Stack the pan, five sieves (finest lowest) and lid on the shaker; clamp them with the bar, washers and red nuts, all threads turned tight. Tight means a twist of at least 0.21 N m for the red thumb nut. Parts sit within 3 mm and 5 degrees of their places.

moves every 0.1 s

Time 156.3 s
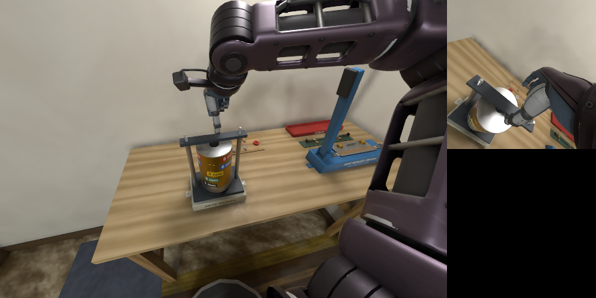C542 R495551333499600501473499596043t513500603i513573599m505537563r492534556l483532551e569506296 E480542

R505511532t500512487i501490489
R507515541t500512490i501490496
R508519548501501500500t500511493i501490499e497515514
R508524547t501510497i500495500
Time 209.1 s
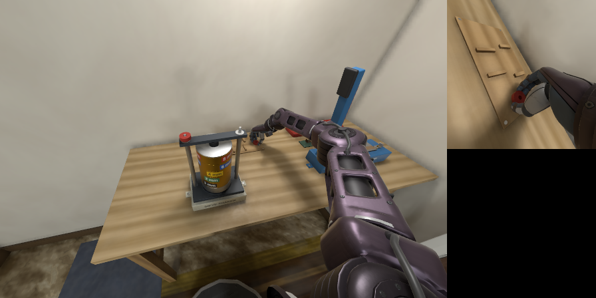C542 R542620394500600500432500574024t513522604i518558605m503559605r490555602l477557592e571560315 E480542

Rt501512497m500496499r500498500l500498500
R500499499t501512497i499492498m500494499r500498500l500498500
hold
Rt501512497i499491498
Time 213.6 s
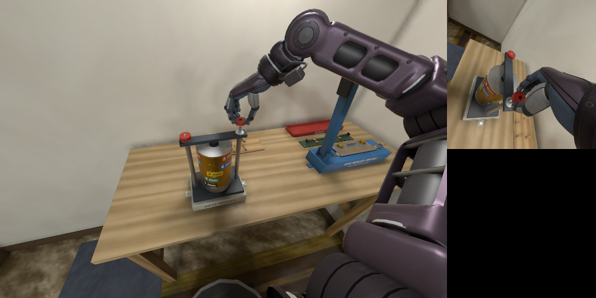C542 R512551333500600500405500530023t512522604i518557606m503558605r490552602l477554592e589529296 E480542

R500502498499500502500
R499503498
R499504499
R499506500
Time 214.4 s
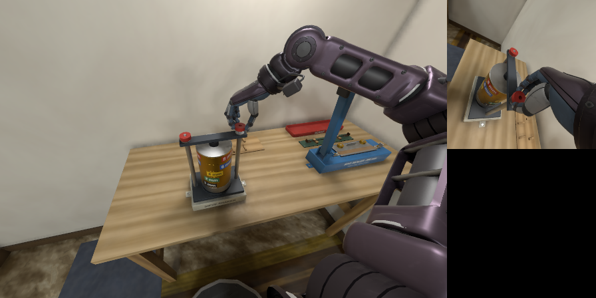C542 R512555332498600499405498531023t512522604i518557606m503558605r490552602l477554592e591532296 E480542

R499502499501523500500e505495492
R498501499500538499500
R497501500499549499500
R497500500500554500500e488475498
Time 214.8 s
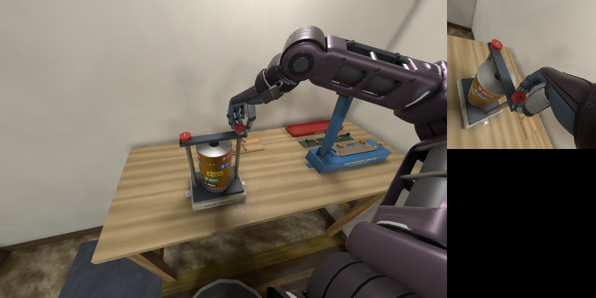C542 R512556333498600500430499571023t511523604i518557606m503559605r490552602l477554592e591528294 E480542

R497500501500555500500e480463498
R497500501500554500500e469451495
R497500501500553500500t503512497i500492498m501494498e459444491
R498500501501546500500e457448487
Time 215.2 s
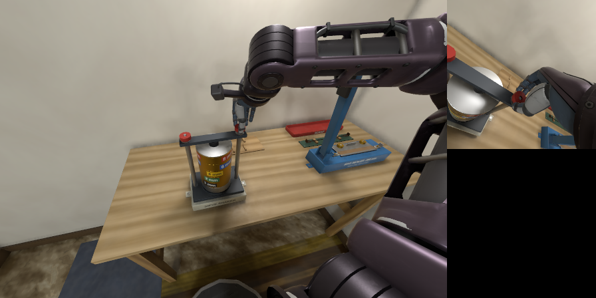C542 R511556333498600501498499600023t511522604i518557606m503559605r490552602l477554592e579510292 E480542

R499500501501535500500e463463489
R499500500500519500500
Rt504513497i499493498
R499500499500501500500
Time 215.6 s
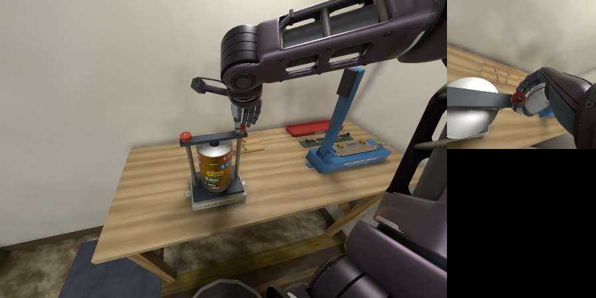C542 R512556334499600502529498596023t511522604i518556605m504559605r490552602l477554592e569500289 E480542

R499500499
hold
R499500500499500500500t501507498i500496499m500497499
R500500502498500499500t500499500i500499500m500499500
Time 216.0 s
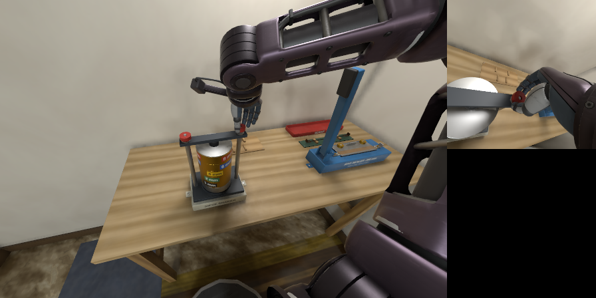C542 R512556334499600502530498595023t512522604i518557605m504559605r490552602l477554592e569500289 E480542

R502500504498500499500t500498500i500502500m500502500r500502500l500502500
R503500506t500497500i500505500m500505500r500505500l500505500
R501500509499499500500t500495500i500508500m500506500r500512500l500512500
R494501511500495500500m500503500
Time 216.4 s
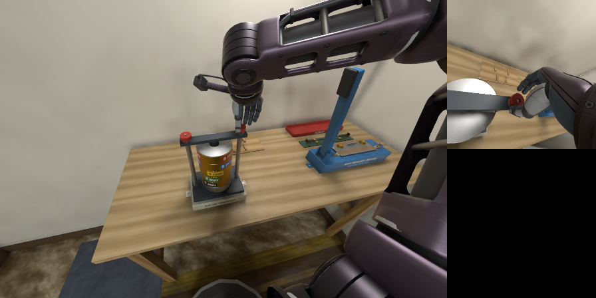C542 R513556336500600500529500596037t512513605i518562606m504563605r490558602l477560592e570501291 E480542

R491501513500492500500t500501499i500503500m500501500
R493500516500491500500t502505499
R499500517500492500500t503508500
R506500515501492500500t501511500
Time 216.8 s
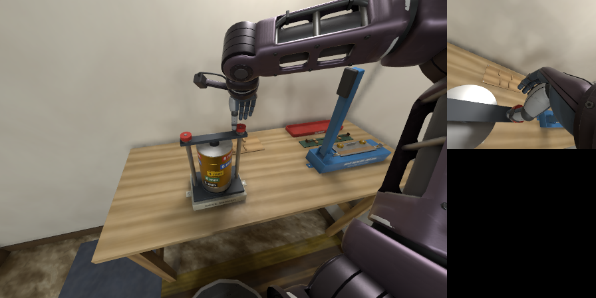C542 R511556341500600499518501598045t516506604i518564606m504564605r490565602l477566592e570503293 E480542

R512500509501491500500t498512500
R515500501500491500500t494511499
R514501493500491500500
R510501486500491500500t490501500e519507491
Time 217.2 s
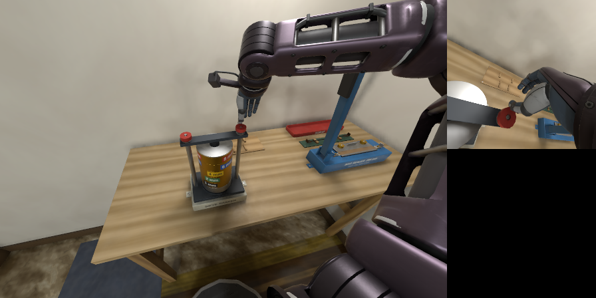C542 R515556343500600500507500600028t517524603i518564606m503564605r490565602l477566592e577507292 E480542

R502500482501490500500t491495500
R494500482500490500500t493491501
R487500486500491500500t498489502
R482500491500491499500t502488502
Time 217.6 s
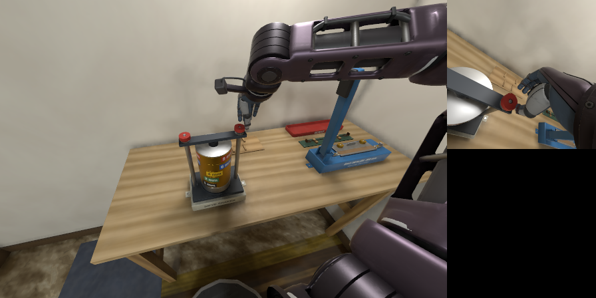C542 R514556337500600500494500600031t504521603i518564606m504564605r490565602l477566592e579508290 E480542

R480500497500491500500t506490502
R480500505500491500500t510495501
R485500512500492500500t511501501
R492500516500492500500t510506500e501511510
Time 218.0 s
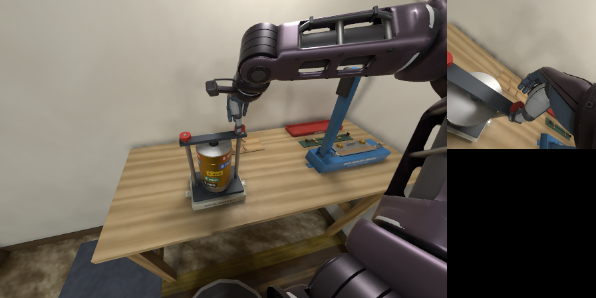C542 R508556339501600500482500598048t510504604i518564606m504564605r490565602l477566592e576508293 E480542

R501500515500491501500t506511500e508516509
R508501513501491501500t502512500
R513500507501491500500t497512500
R515501500500491500500t494510500
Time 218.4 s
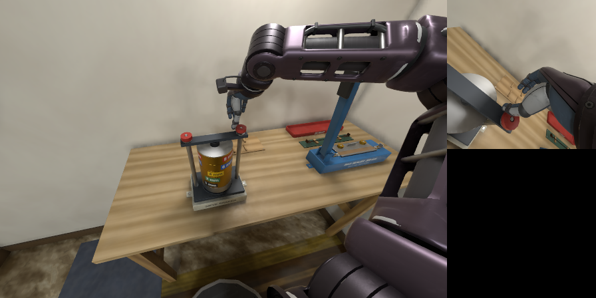C542 R510556343500600500471500596037t527515604i518564606m504564605r490565602l477566592e581514295 E480542

R514501493500491500500t489505500
R510501486500491500500t489497501
R502501481500491500500t487490502
R494500480500490500500t488484502
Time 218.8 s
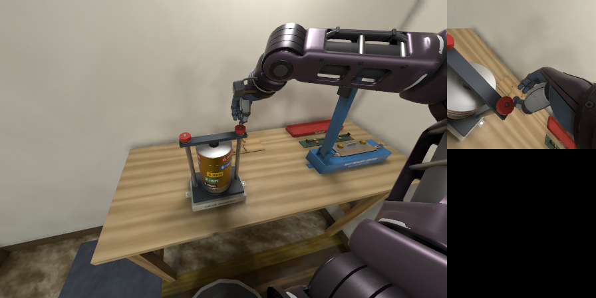C542 R513556339499600500460500592019t513533601i518564606m504564605r490565602l477566592e586518292 E480542

R487500482500490499500t493478503
R482500487500491499500t500476503
R479501495500491500500t506480503e492502509
R481501504500491501500t512490502e492506511
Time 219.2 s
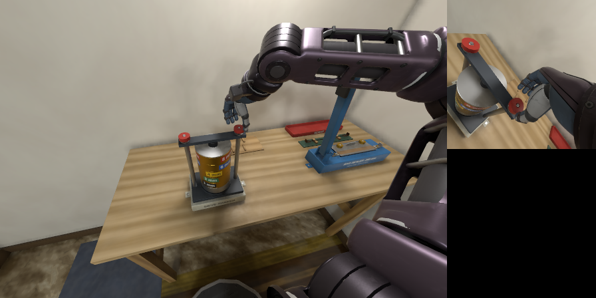C542 R508556336501600500448500586046t499506603i518564606m504564605r490565602l477566592e583517294 E480542

R487502511500491501500t515499502
R494502515500491500500t514507502
R500502516500492500500t508513501
R507502513501492501500t501517500
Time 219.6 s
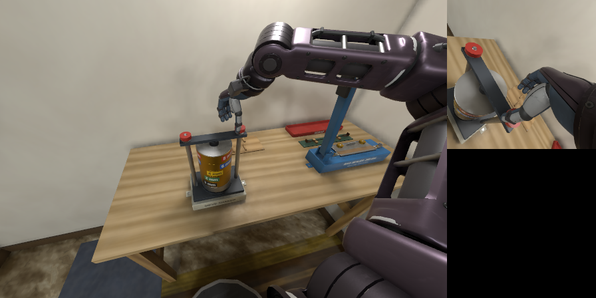C542 R506556340501600499439501579054t523497604i518564606m504564605r490565602l477566592e582519298 E480542

R512502508501491501500t497520500
R515503502501490500500t491520500
R514504496500490500500t486516500
R510504491501491500500t481513501
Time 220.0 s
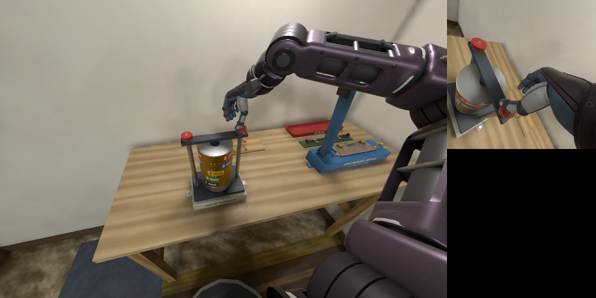C542 R510555340500600499430500571036t535516602i518564606m504564605r490565602l477566592e588523296 E480542

R504504489501491500500t478508501
R497504488501490499500t477502502
R491504491500490499500t477497502
R486504496500491500500t479494501
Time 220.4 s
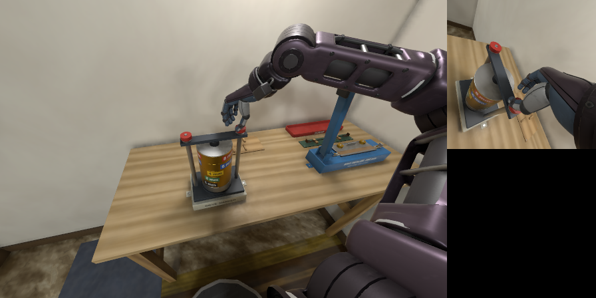C542 R509555334500600500422500562026t521525603i518564606m504564605r490565602l477566592e588525296 E480542

R485504503500491500500t478493499
R486504509500491500500t480494498
R490504514501491500500t482496498
R497504519501491500500
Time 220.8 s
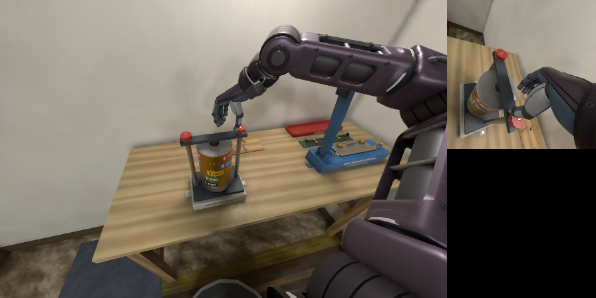C542 R503556335500600499415500553039t514513604i518564606m504564605r490565602l477566592e584524299 E480542

R506504520501490500500e499504503
R514504515500490500500t483497498
R515500503500490501500t501496501
R513498493500491500500t512498502
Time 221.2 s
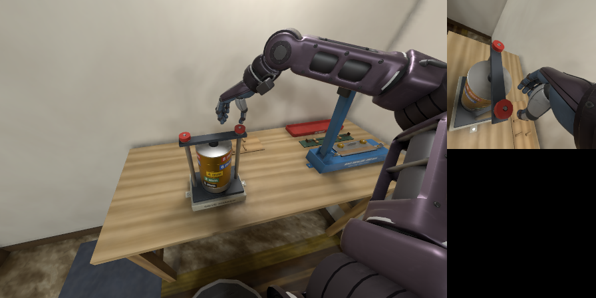C542 R507557340500600499409500541036t498515602i518564606m504564605r490565602l477566592e585526298 E480542

R510499487501491500500t514499502
R507499483501492500500t510500501
R503500485500493500500
R500500490t506501500
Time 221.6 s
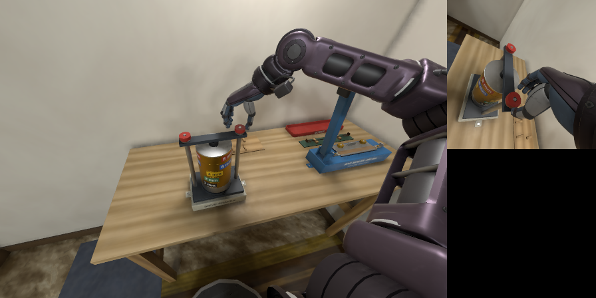C542 R511557335500600500405500531038t510513604i518564606m504564605r490565602l477566592e588529296 E480542

Rt505502500
hold
Rt504503500
R497499498
R493499494t503504500
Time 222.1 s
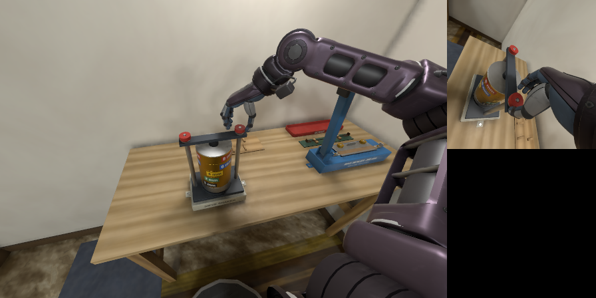C542 R511557334500600500404500530039t514512605i518564606m504564605r490565602l477566592e588529297 E480542

R488499492
R483499494t501506500
R481500498
R484500505t499509499
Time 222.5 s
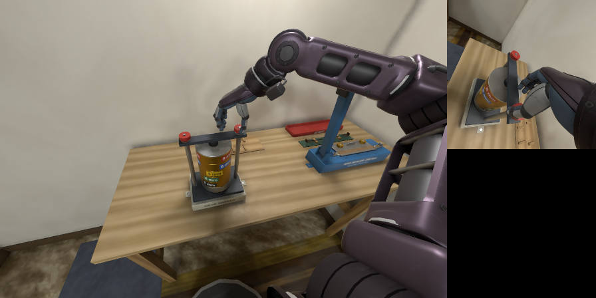C542 R505556332500600500404500530040t517511605i518564606m504564605r490565602l477566592e586527298 E480542

R488500512
R495501516t496505499
R502501516t494502500e496499503
R509501512t494499500e502501499
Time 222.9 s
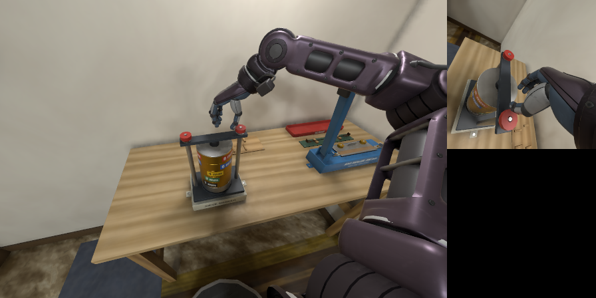C542 R503556337500600500405500530030t515521604i518564606m504564605r490565602l477566592e583526301 E480542

R513500507t495496501
R515500500t497493501
R515500493t499491501
R511500486t501491501
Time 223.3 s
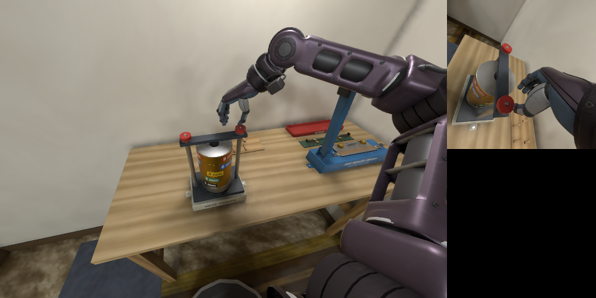C542 R509557338500600500405500530031t509521604i518564606m504564605r490565602l477566592e586528298 E480542

R505500482t502490501
R496499481t505493501
R489499484t507497500
R484499491t506501500
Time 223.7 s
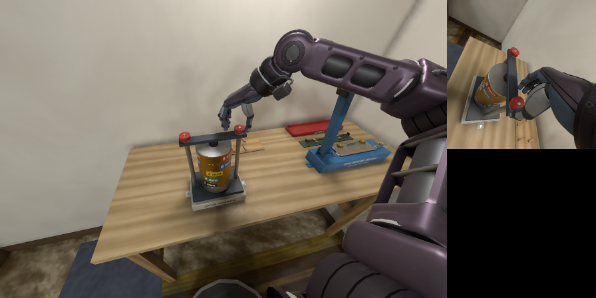C542 R509557332500600500405500530043t511508605i518564606m504564605r490565602l477566592e588528297 E480542

R482500498t504504500
R483500506t502505500
R487500512t500507500
R495500516t497508500e492496505
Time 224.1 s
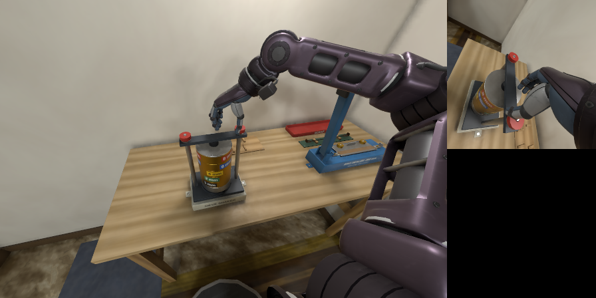C542 R503557334500600500405500530042t520509605i518564606m504564605r490565602l477566592e584526300 E480542

R502501518t493508499
R510501516
R516501511t490499500
R519501501t492496500
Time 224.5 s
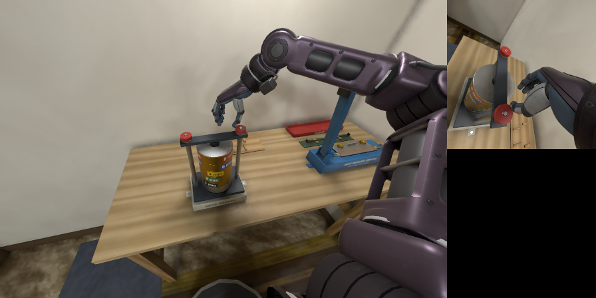C542 R506557339500600500405500530029t514522603i518564606m503564605r490565602l477566592e584527300 E480542

R517500493t494493501
R511499485t498493501
R504499482t501494501
R496500482t503496501
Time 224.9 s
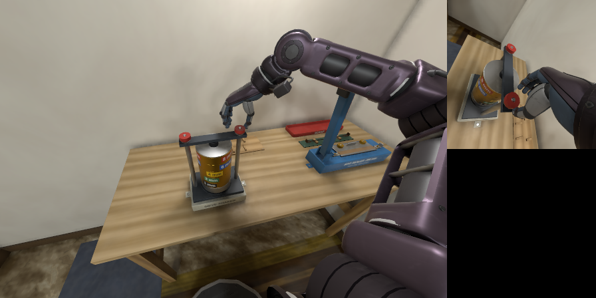C542 R510557335500600500405500530038t506514604i518564606m503564605r490565602l477566592e588529297 E480542

R489499484t505498501
R483499490t506501500
R480500497t507505500
R482500506t506508500e487491507
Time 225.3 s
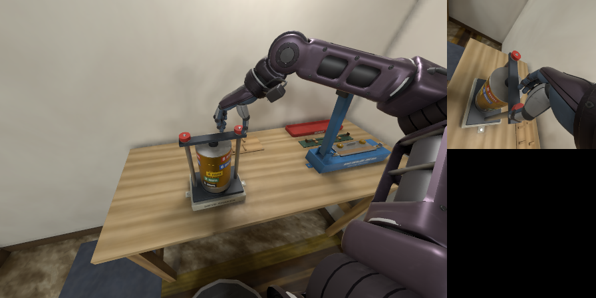C542 R505557331500600500405500530045t512506605i518564606m504564605r490565602l477566592e586527298 E480542

R486500513t503510500
R494500518t500510499
R501500519t495509499
R510500517
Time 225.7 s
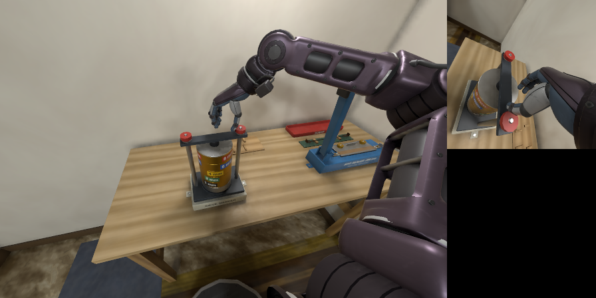C542 R503557337500600500405500530033t519519604i518564606m503564605r490565602l477566592e583526301 E480542

R516501510t493500500
R518500501t495497500
R517500492t496494501
R512499485t498493501
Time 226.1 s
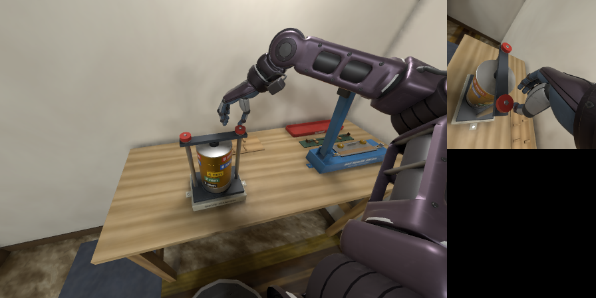C542 R509557338500600500405500530030t509521603i518564606m504564605r490565602l477566592e586529299 E480542

R507499481t501492501
R502499485t504493501
R500499493t505496501
Rt503500500
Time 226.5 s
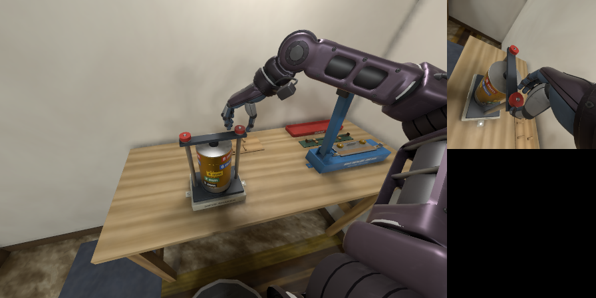C542 R511557334500600500405500530039t511512605i518564606m503564605r490565602l477566592e589530297 E480542

hold
Rt501502500
R500500499500501500500t500505500i500494500m500495500r500495500l500496500
R502499498t500505500
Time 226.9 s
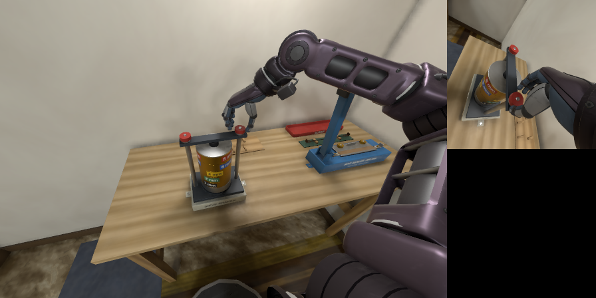C542 R512557334500600500405500530033t513516605i518561606m504561605r490562602l477564592e589530296 E480542

R503499498500503500500t500505500i500494500m500495500r500495500l500496500
R501499498500504500500t500499500i500494500m500495500r500495500l500496500
R499499499500506500500i500494500m500495500r500495500l500496500
R499499499500509500500i500499499m500495500r500495500l500495500e501495496
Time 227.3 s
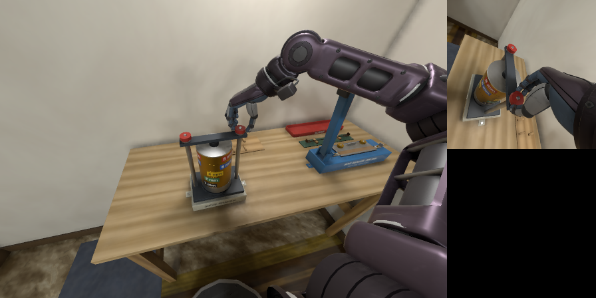C542 R512557333500600500407500537027t512516605i518557606m504556605r490556602l476559592e591530295 E480542

R500500499500514500500t501512498i499493498m500498499r500495500l500493500
R501500499500520499500t503528491i499486495m500495497
R500500499500525499500t505540482i499478491m500490495
R499499500500529500500t506540479i499474489m500487494
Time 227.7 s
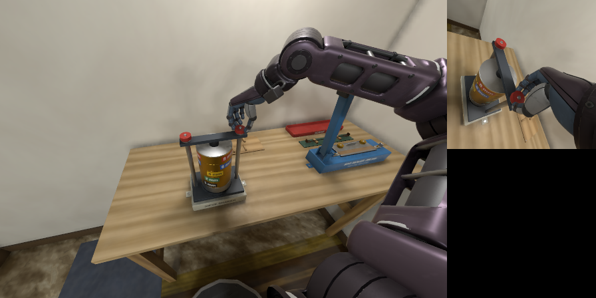C542 R513557333500600500422500562021t511522604i519556605m503556605r490552602l476553592e591528294 E480542

R499499500501532500500t506540479i498473488m501485494r500498500l500498500
R499499501501534500500r500497500e492482497
R500499501500535500500t507540478i500472488
R500499501500535500500
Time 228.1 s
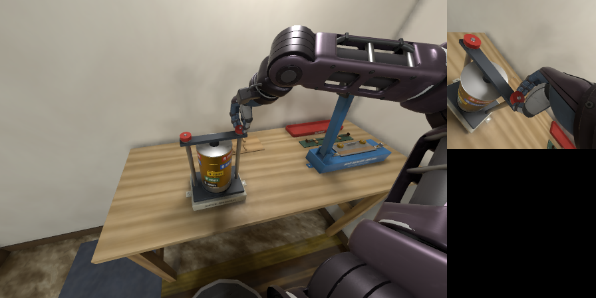C542 R512557333499600500458500591021t509522604i518556605m504556605r490549602l476551592e588521293 E480542

R500499500500534499500e481475501
R500499500500532499500e478470497
R500499500500527500500t514541477m500484493
R501500500500519500500e485481496
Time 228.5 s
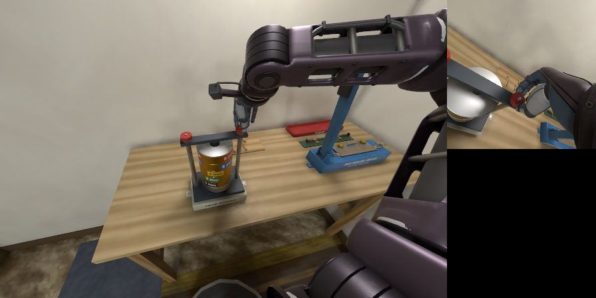C542 R512556334499600501497499600015t505527602i519553605m504557606r490549602l476551592e581511293 E480542

R502501500500513500500
R502503499499510499500t512536479i498479490m500486494e490487496
R501504498499509499500
R501504498499509499500
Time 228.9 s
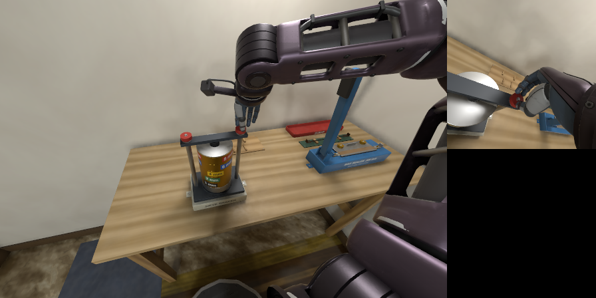C542 R512556334499600501511499599013t505528602i519551604m505556605r490549602l476551592e577506291 E480542

R501504498499509499500m499487495
R501504499498509499500e490493500
R502503498498509499500e491492498
R502503498499509500500
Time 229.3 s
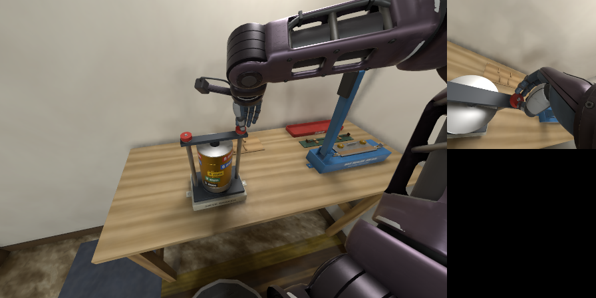C542 R512556334500600501523499597012t503528602i520551604m503556605r490549602l476551592e573503291 E480542

R502503498499509500500e491491497
R502503498498509500500
R502503498498512499500e485488495
R502503498498517499500e478484493
